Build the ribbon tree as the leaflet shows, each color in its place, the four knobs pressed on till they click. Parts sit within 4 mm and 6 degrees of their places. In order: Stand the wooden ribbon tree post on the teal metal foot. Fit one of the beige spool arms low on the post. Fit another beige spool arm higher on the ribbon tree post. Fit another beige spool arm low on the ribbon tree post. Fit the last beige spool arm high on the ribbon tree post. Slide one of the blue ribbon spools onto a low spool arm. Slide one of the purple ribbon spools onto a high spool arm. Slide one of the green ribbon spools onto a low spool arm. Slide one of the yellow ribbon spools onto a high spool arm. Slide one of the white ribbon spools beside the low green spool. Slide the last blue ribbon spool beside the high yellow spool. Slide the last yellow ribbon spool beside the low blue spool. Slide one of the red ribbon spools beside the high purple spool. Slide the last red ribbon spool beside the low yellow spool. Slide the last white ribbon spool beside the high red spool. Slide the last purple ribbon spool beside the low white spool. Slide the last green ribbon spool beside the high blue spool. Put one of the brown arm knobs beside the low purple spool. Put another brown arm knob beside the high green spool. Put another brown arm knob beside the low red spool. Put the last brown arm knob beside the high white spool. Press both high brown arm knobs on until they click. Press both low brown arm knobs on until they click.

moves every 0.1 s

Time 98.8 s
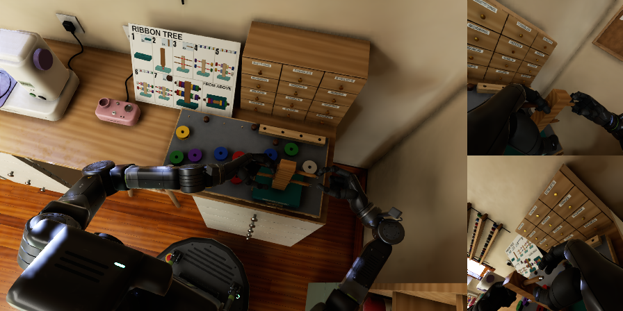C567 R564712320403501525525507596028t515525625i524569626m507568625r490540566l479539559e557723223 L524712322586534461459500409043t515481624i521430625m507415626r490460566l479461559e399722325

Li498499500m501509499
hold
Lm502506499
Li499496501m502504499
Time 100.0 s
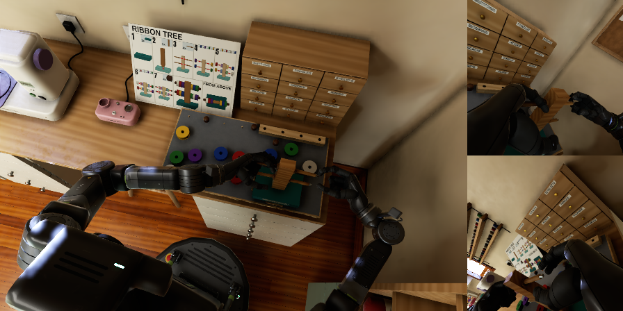C567 R564712320403501525525507596028t515525625i524569626m507568625r490540566l479539559e557723223 L524712321586534461459501409054t515481624i520427624m508397625r490460566l479461559e399722325

Li501504501m499493499
Li501504501m498499500
Li501504501m499502501
Li501502500m499503501
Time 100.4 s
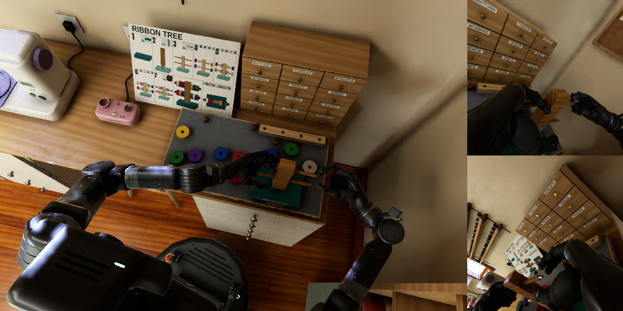C567 R564712320403501525525507596028t515525625i524569626m507568625r490540566l479539559e557723223 L524712322586534461459500409054t515481624i521431625m507392625r490460566l479461559e399722325

Li501499500m500502501
Li500497499
hold
Li499497499
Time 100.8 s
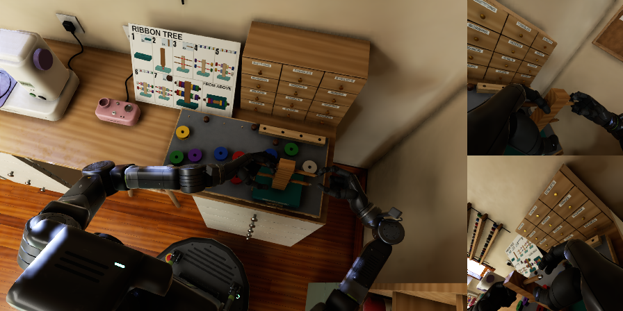C567 R564712320403501525525507596028t515525625i524569626m507568625r490540566l479539559e557723223 L524712322586534461459500409054t515481624i522430624m507394626r490460566l479461559e399722325

Li498496500
Li498495500
L498499499i498495501
L498498498
L498498498i499498501
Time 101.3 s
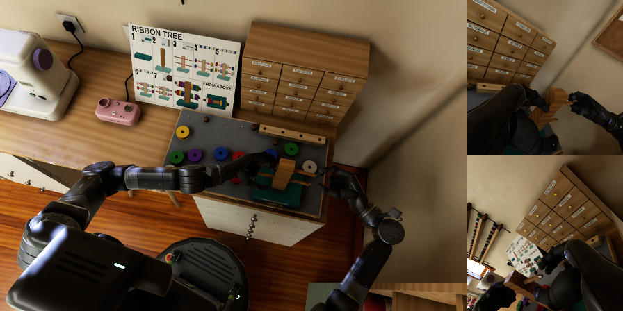C567 R564712320403501525525507596028t515525625i524569626m507568625r490540566l479539559e557723223 L524712321586534461459501409056t515481624i520426625m507394626r490460566l479461559e399722324

L497497497i500501501
L495497498i502505500
L492497500i502506499
L487498502i501502499e487495504
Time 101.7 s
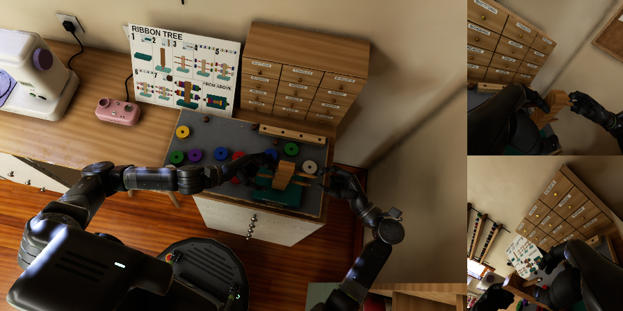C567 R564712320403501525525507596028t515525625i524569626m507568625r490540566l479539559e557723223 L523711320586534461459500409054t515481624i521429625m507394626r490460566l479461559e398722324

L483499503e482493504
L478499504m498500499
L475499505i500499501
L473498506m498500500
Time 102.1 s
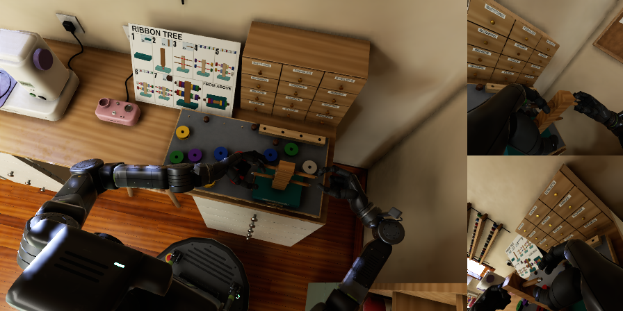C567 R564712320403501525525507596028t515525625i524569626m507568625r490540566l479539559e557723223 L516711322586534461459500409054t515481624i521429625m506394625r490460566l479461559e389719325

L472498506m498500500
L475498505i500501500m499500500
L478499505
L485499504
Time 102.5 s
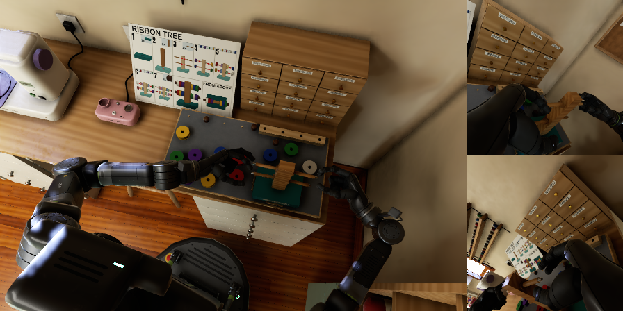C567 R564712320403501525525507596028t515525625i524569626m507568625r490540566l479539559e557723223 L506711324586534461459500409054t515481624i521429625m504394625r490460566l479461559e379716325

hold
hold
hold
hold
hold
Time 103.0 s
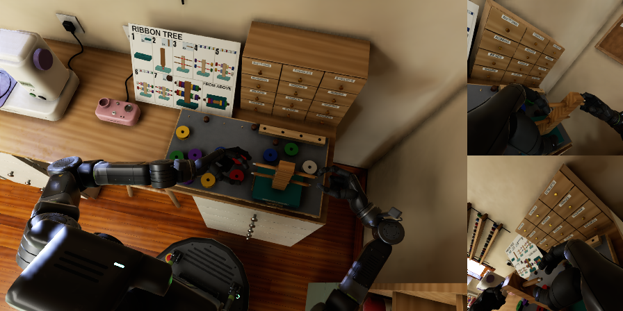C567 R564712320403501525525507596028t515525625i524569626m507568625r490540566l479539559e557723223 L505711325586534461459500409054t515481624i521429625m504394625r490460566l479461559e377715325

Re495504505
Re489508511
Re484511517
Re482511519
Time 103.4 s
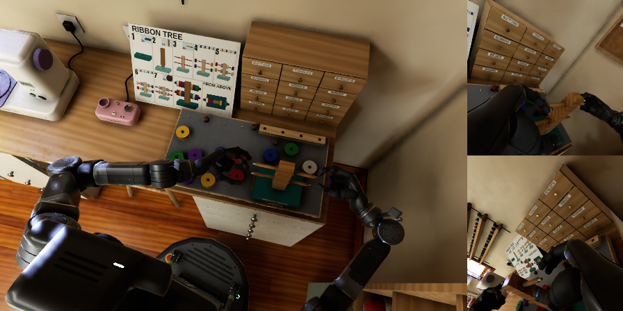C567 R564712320403501526526507596028t515525625i524569626m507568625r490540566l479539559e554725227 L505711325586534461459500409054t515481624i521429625m504394625r490460566l479461559e377715325

Re486508516
hold
L499499499
hold
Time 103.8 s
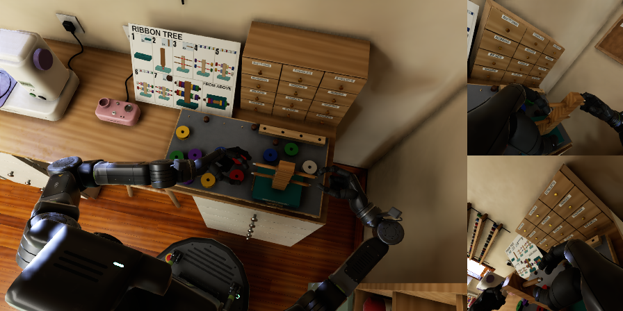C567 R564712320403501526526507596028t515525625i524569626m507568625r490540566l479539559e550727231 L504711325586534461459500409054t515481624i521429625m504394625r490460566l479461559e377715325

hold
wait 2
R500499499 B500500502
R501499497500501500500 B500499504
R502499494500502500500 B500498507
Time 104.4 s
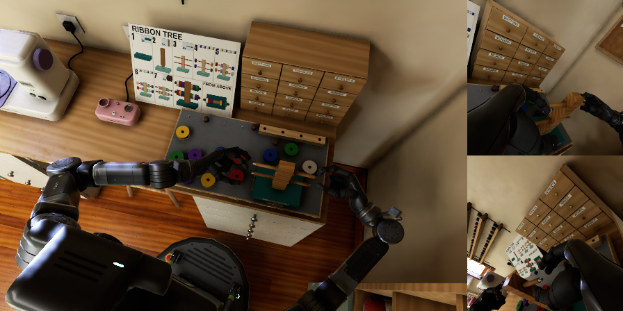C567 R564712320403501525525507596028t515525625i524569626m507568625r490540566l479539559e551727231 L504711325586534462459500409054t515481624i521429625m504394625r490460566l479461559e377715324

R503499492500502500500 B500497509
R504499490500503500500 B500497512
R504499488500503500500 B501497514
R505500486500504500500 B501496517
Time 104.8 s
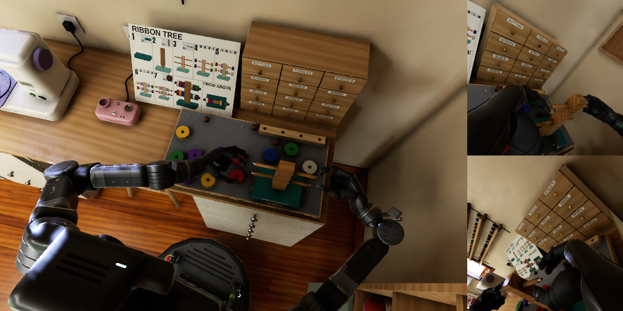C567 R564712320403501526526507596028t515525625i524569626m507568625r490540566l479539559e551728230 L502711326587534464462500407054t515481624i521429625m504394625r490460566l479461559e375715321

R506499485500504500500 B500495519
R507499484500504500500 B500495520
R507498482500504500500 B501495521
R507499482500505500500 B501494523
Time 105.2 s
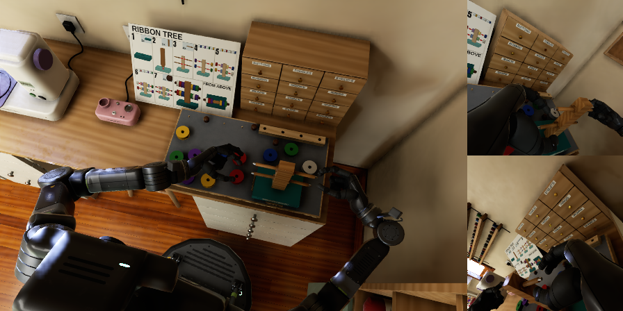C567 R564712320403502525526507596028t515525625i524569626m507568625r490540566l479539559e553730229 L499711328589534470467500405054t515481624i521429625m504394625r490460566l479461559e372715316

R507500482500505500500 B500494524
R507500481500505500500 B500494524
R508499480501505500500 B501494524
R508499481500506500500 B501494524
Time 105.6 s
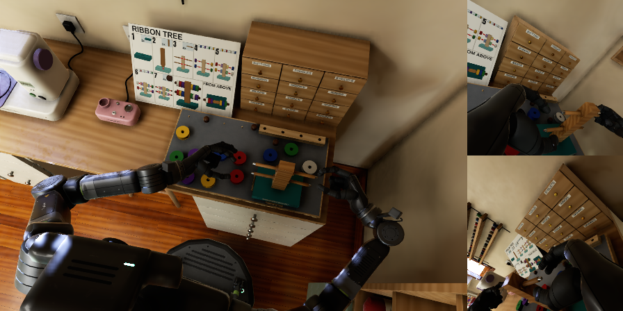C567 R564712319403502526526507596028t515525625i524569626m507568625r490540566l479539559e555731227 L495711330591534476474500403054t515481624i521429625m504394625r490460566l479461559e370715309

R507499482500505500500 B501494523
R506499483500505500500 B500494522
R506499483500504500500 B500494521
R506499484500504500500 B500495520
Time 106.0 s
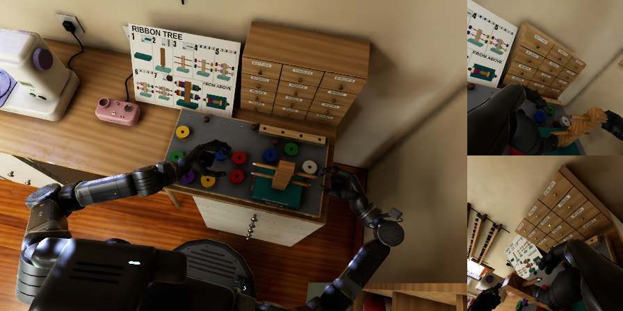C567 R564712319403502526526507596028t515525625i524569626m507568625r490540566l479539559e556732226 L492711332592534482481500402054t515481624i521429625m504394625r490460566l479461559e368715303

R505499486500504500500 B501496518
R504499489500503500500 B501496515
R503499491500503500500 B500497512
R503499492 B500498510
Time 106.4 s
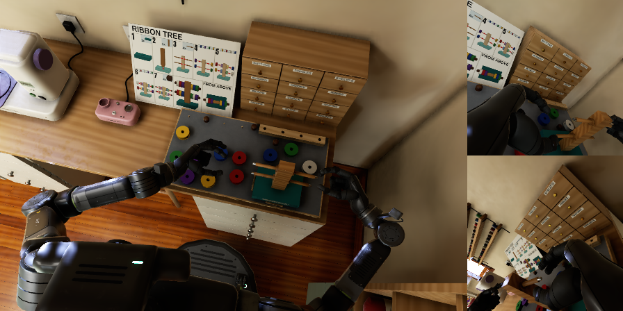C567 R565712319403502526526507596028t515525625i524569626m507568625r490540566l479539559e557733226 L489711333593534486485500401054t515481624i521429625m504394625r490460566l479461559e367715298

R502499493500502500500 B500498508
R501499496 B500498505
hold
hold
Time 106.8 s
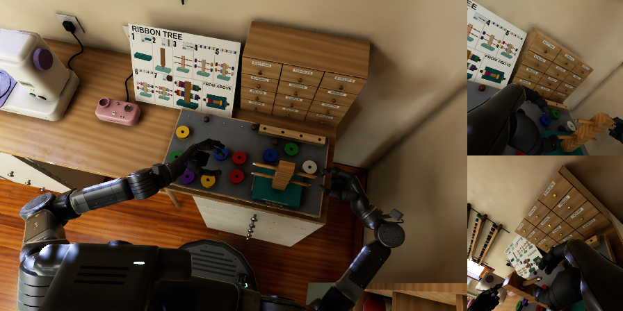C567 R565712319404502526526507596028t515525625i524569626m507568625r490540566l479539559e557733225 L488711333593534488487500401054t515481624i521429625m504394625r490460566l479461559e366715296

hold
hold
L499495502501500505500t500509500i503488500m502523500
L500492504501500510500
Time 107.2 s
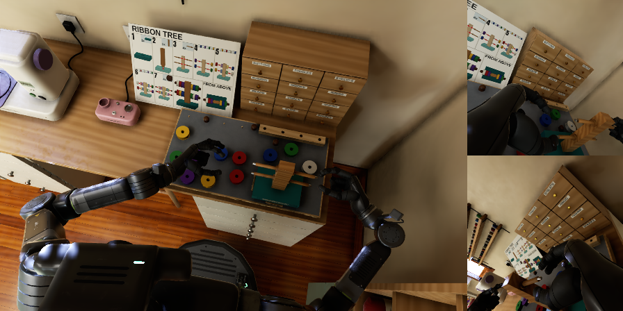C567 R565712319404502526526507596028t515525625i524569626m507568625r490540566l479539559e557733225 L488711333593536488487500401054t515482624i522427626m505399626r490460566l479461559e366714297

L500494509502501515500i502490500
L501501513503501518500
L500507517503501520500m500501500
L500512518503501521500
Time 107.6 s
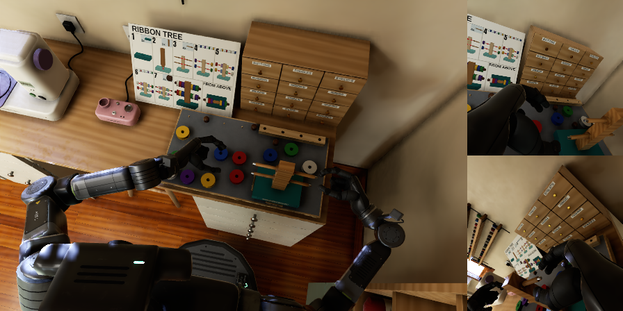C567 R565712319404502526526507596028t515525625i524569626m507568625r490540566l479539559e557733225 L488711337582556489486501401057t515489624i524417626m506417625r490460566l479461559e370707308

L500516519503501522500
L501520520504501522500e519482523
L501522521504501522500
L501524521503501521500
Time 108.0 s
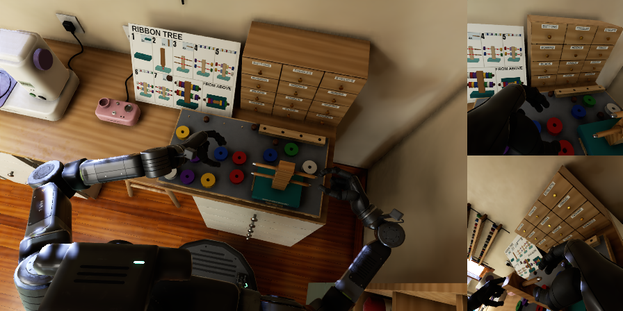C567 R565712319404502526526507596028t515525625i524569626m507568625r490540566l479539559e557733225 L488719345563577491484501401057t515489624i524417626m506417625r490460566l479461559e376700316

L501526520503501521500
L501527520503501521500
L501528520504500522500
L501529519504500522500
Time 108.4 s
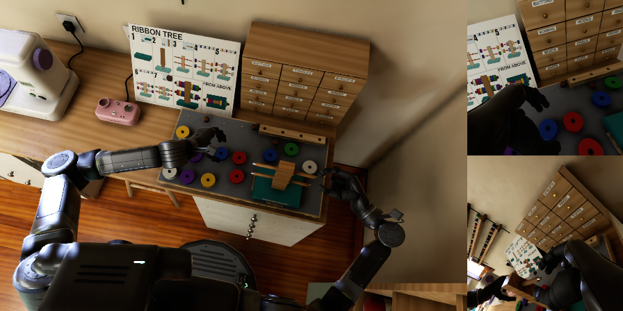C567 R565712319404502526526507596028t515525625i524569626m507568625r490540566l479539559e557733225 L488731353539592493483500402057t515489624i524417626m506417625r490460566l479461559e386697322

L501530516504501520500
L501529513503501518500e527496509
L501525508502500515500
L500519504502500511500
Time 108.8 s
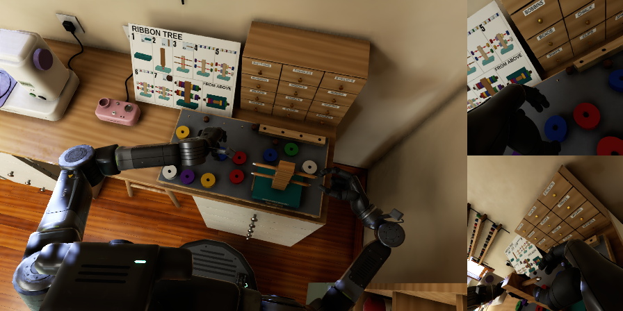C567 R565712319404502526526507596028t515525625i524569626m507568625r490540566l479539559e557733225 L488742359515599497482500402057t515489624i524417626m506417625r490460566l479461559e397696325

L499510501
L499504500501500502500
hold
hold
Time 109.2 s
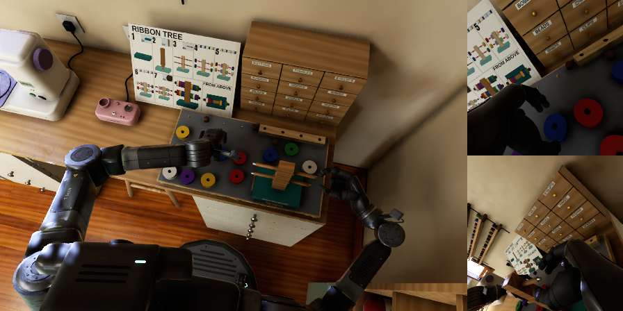C567 R565712319404502526526507596028t515525625i524569626m507568625r490540566l479539559e557733225 L488745359510600498482500402057t515489624i524417626m506417625r490460566l479461559e399697325

hold
L500508499
L500516499
L499521499
L499517500
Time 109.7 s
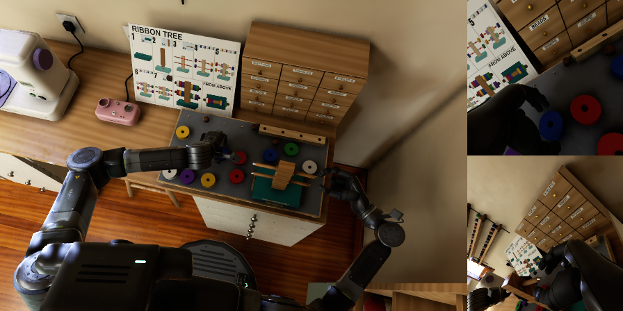C567 R565712319404502526526507596028t515525625i524569626m507568625r490540566l479539559e557733225 L488750359510600498482500402057t515489624i524417626m506417625r490460566l479461559e399699324

L499511499
hold
L499500500
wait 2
Lt500495500i500505500m500505500
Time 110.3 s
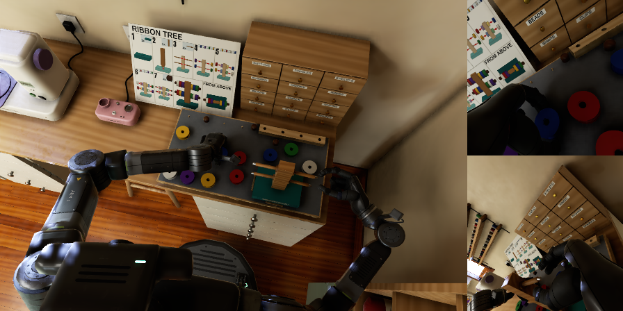C567 R565712319404502526526507596028t515525625i524569626m507568625r490540566l479539559e557733225 L488753359510599498482500402057t515489624i524417626m506417625r490460566l479461559e399701323

hold
Li500505500m500505500
Lt500496500i500505500m500505500
Lt500496500i500505500m500505500
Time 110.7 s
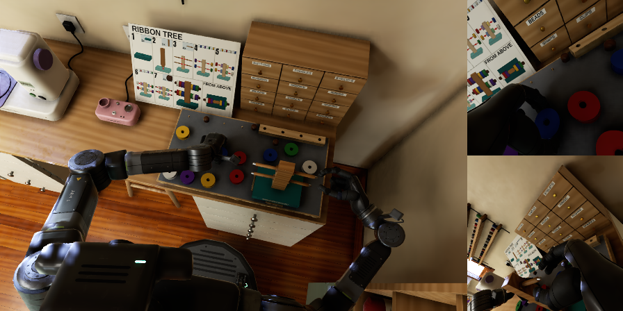C567 R565712319404502526526507596028t515525625i524569626m507568625r490540566l479539559e557733225 L488753359510599498482500402047t515485624i524423626m506423625r490460566l479461559e399701323

Li500505500m500505500
Lt501495499i500503499m500502499
Lt501484497i499507498m500506498r500500498l500500498
Lt502473494i499512498m500511497r500500497
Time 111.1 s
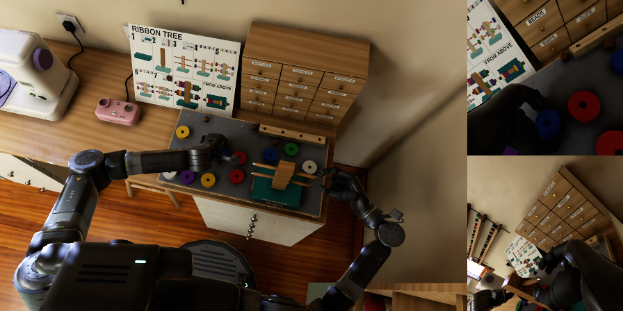C567 R565712319404502526526507596028t515525625i524569626m507568625r490540566l479539559e557733225 L488753359510599498482500402044t515484624i524425625m506425625r490460566l479461559e399701323

Lt502471493i498513497m500513496l501500497
L499493500t502471493i498515497m500515496r500500497
L499483500i498516497r500500497l501499498
L499477499499500497500l500500498e495490505
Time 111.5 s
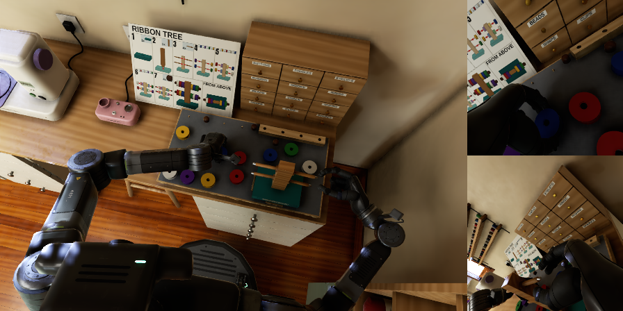C567 R565712319404502526526507596028t515525625i524569626m507568625r490540566l479539559e557733225 L488751359510600498482500402042t515482624i524426625m506425625r490460562l479461556e399700324

L499480498497500492500i499515497r500500497l500500498e488493502
L498487497494499486500
L499490495493498482500t503470492i498514497m499514496r500500497l500499498
L500491492492498480500
